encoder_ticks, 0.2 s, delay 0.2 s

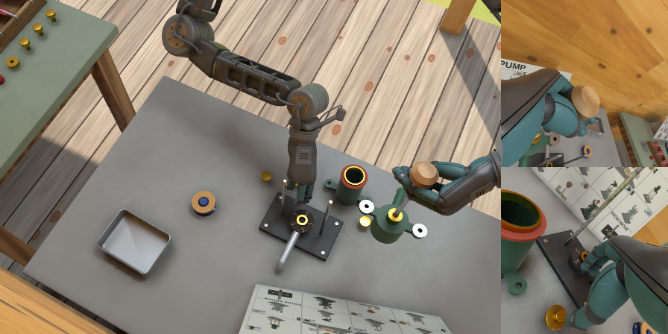R joints 46 15 -73 101 15 -83 54, 488 57 73, 4 -10 -99, 95 32 1, 70, tips 15 4 124, 24 89 125, 7 89 125, -10 40 66. L joints 52 58 -29 93 114 -63 46, 579 232 435, -18 -93 -32, -97 13 19, 0, tips 15 -53 119, 23 -48 123, 5 -37 118, -10 -44 56. Torso joints 332. Base. Camera 984 139 1174, -41 -17 -90, -34 94 -3
2573,2221,1219,3198,2216,1107,2666,70,15,4,124,24,89,125,7,89,125,-10,40,66,2644,2705,1713,3109,3344,1330,2572,0,15,-53,119,23,-48,123,5,-37,118,-10,-44,56,332,0,0,2048

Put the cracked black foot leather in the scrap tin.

2616,2194,1233,3084,2299,1230,2526,69,15,5,124,24,89,125,6,90,125,-10,40,66,2650,2704,1711,3106,3341,1327,2571,0,30,-84,95,17,-25,109,4,-29,112,-10,-43,55,332,0,0,2048
